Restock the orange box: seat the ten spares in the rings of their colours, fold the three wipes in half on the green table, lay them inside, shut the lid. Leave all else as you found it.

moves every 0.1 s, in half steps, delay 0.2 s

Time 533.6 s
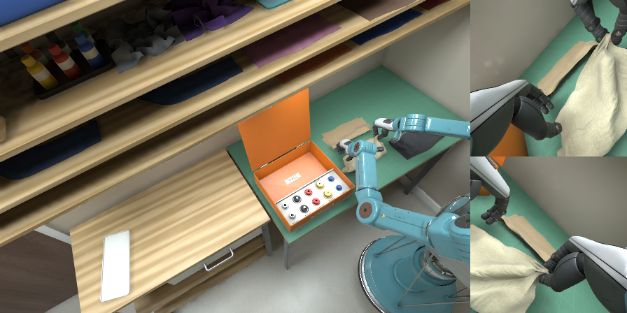C556 R635777444498600504451495587000t514535624i521547624m506547625e718729399 L595785424501600498534498406031t515476625i521430625m504430625e590731330

R494474490504500502500 L495486491503500499500
R489456486505500503500 L491476487504500495500
R488444483507498504500 L491468482504500493500
R487438480507498504500e502490510 L492466480503500495500e471498477
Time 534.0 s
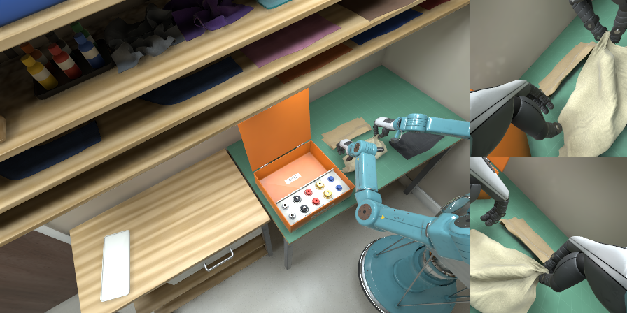C556 R634772443497600507451493587000t514535624i521547624m506547625e718729399 L595782423502600500534499406031t515476625i521430625m504430625e589731328

R487438480507500504500 L493466479503500495500
R487438480507500504500 L491468478505500494500
R487440480506500505500 L489470477506500492500
R489438481508500506500 L490470475509500491500
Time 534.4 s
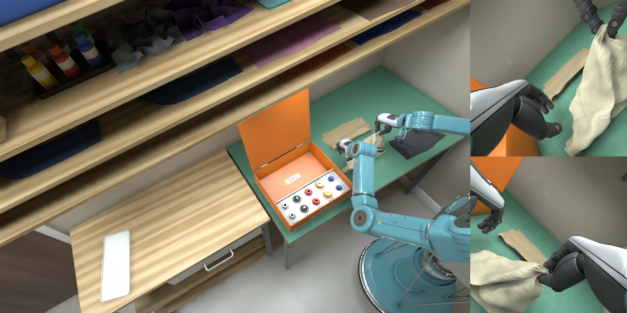C556 R631761439494599511451487586000t514535624i521547624m506547625e718727400 L593776419506600502534500406031t515476625i521430625m504430625e584731324

R489438481509500504500 L493470474510502489500
R489438481509500504500 L491470473511502487500
R487438480509500504500 L489472472511502487500
R487440480509500504500e483484512 L490474471510500489500
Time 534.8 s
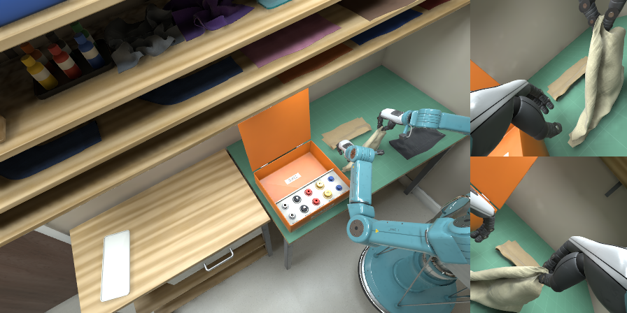C556 R629748435490598517451480585000t514535624i521547624m506547625e716726401 L592769414513599509533504406031t515476625i521430625m504430625e580732316

R487438480509500504500 L492472471510500489500
R491438482509500504500 L494474471511500487500
R492438480509500504500 L494474471512502488500
R495438482509500504500 L494474471512502488500
